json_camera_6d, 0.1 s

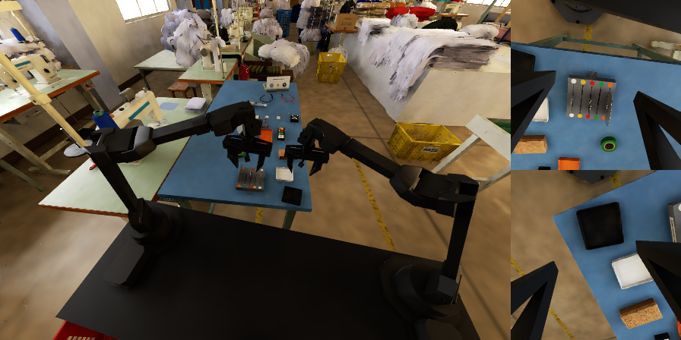R 179 6 667, 1 67 74, -97 -17 16, 66. L -28 -12 591, -4 68 73, -97 -20 14, 66. Camera 705, 0 -67 -74
{"right": {"position": [0.179, 0.006, 0.667], "rotation": [-0.234, 0.722, -0.651, -0.972, -0.169, 0.162], "gripper": 0.066}, "left": {"position": [-0.028, -0.012, 0.591], "rotation": [-0.237, 0.703, -0.670, -0.971, -0.199, 0.135], "gripper": 0.066}}

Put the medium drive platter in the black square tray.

{"right": {"position": [0.192, 0.009, 0.666], "rotation": [-0.228, 0.721, -0.654, -0.974, -0.162, 0.161], "gripper": 0.066}, "left": {"position": [-0.028, -0.014, 0.601], "rotation": [-0.329, 0.665, -0.671, -0.942, -0.280, 0.184], "gripper": 0.066}}
